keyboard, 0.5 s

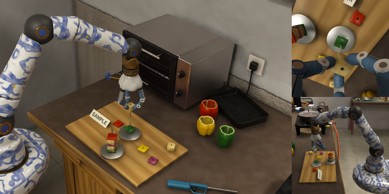R -19 887 1215, 1 100 0, 71 -1 70, 24, tips 0 -17 144, 20 9 145, -19 8 145. Camera 1058, 3 57 82, 100 -5 0

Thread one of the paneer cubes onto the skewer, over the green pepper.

> f22 x15
